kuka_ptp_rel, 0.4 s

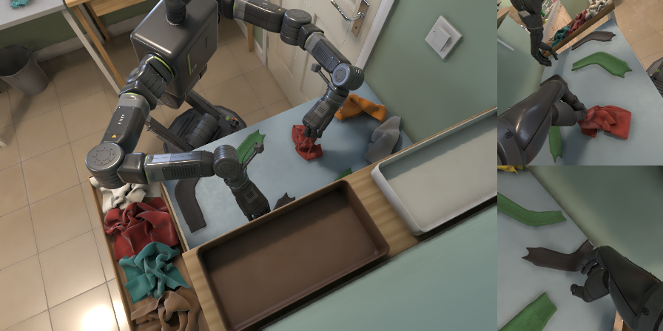R joints 132 67 -121 106 -110 68 -118, 543 -389 107, 0 0 -100, 94 -35 0, 30, tips 15 24 124, 21 70 125, 4 69 125, -12 70 122, -27 72 109. L joints 99 1 -71 42 110 -88 -65, 577 -64 115, 0 0 -100, 31 95 0, 0, tips 12 -42 125, 20 -47 124, 4 -54 126, -13 -48 121, -27 -49 110. Torso joints 191. Base. Camera 668 -619 1043, -21 34 -92, 88 47 -3

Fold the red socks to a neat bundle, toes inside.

R: GRIP(30.1)
L: PTP_REL {A1 0.10, A2 -0.20, A3 0.08, A4 -0.41, A5 -0.03, A6 -0.77, A7 -1.37}
